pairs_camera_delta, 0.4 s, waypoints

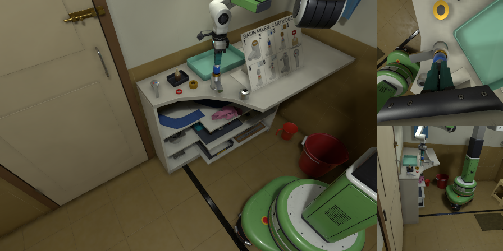R 144 -323 1074, 3 64 77, -12 -76 64, 8. Base. Camera 1587, -4 -64 -77

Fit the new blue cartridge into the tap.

position x=+0 y=+2 z=+3 grip=-8 | base forward=+0 left=+0 turn_left=+0.0
